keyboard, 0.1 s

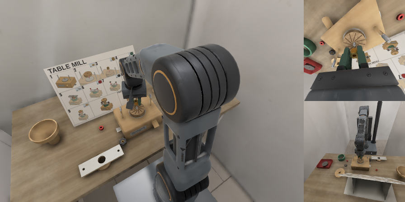R -71 504 427, 0 100 0, -99 0 -12, 19. Base. Camera 662, 0 76 65, 100 0 0

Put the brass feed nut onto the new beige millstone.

> f4 x19
